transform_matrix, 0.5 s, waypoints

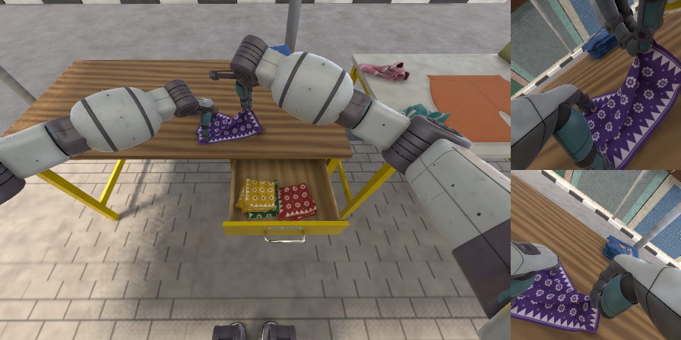R 816 38 926, -1 0 -100, 100 4 -1, 0, tips 22 56 150, 29 68 153, 5 69 153. L 814 192 819, 1 1 -100, -100 8 -1, 118, tips 22 9 152, 30 -129 153, 6 -130 154. Base. Head 0 56. Camera 196 0 1409, 56 0 -83, 0 -100 0
right matrix: -0.037 0.999 -0.013 0.816 0.999 0.037 0.000 0.038 0.001 -0.013 -1.000 0.926; gripper: 0.000; thumb: 0.022 0.056 0.150; index: 0.029 0.068 0.153; middle: 0.005 0.069 0.153
left matrix: -0.076 -0.997 0.009 0.814 -0.997 0.076 0.007 0.192 -0.008 -0.009 -1.000 0.819; gripper: 0.118; thumb: 0.022 0.009 0.152; index: 0.030 -0.129 0.153; middle: 0.006 -0.130 0.154
base: 0.000 0.000 0.000
head: 0.001 0.976

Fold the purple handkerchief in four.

right matrix: -0.037 0.999 -0.014 0.816 0.999 0.037 0.000 0.038 0.001 -0.014 -1.000 0.924; thumb: 0.025 0.071 0.143; index: 0.029 0.055 0.148; middle: 0.006 0.064 0.151
left matrix: -0.084 -0.996 0.000 0.814 -0.996 0.084 0.003 0.192 -0.003 0.000 -1.000 0.825; gripper: 0.113; thumb: 0.022 0.007 0.152; index: 0.030 -0.128 0.154; middle: 0.006 -0.127 0.155
head: 0.001 0.975
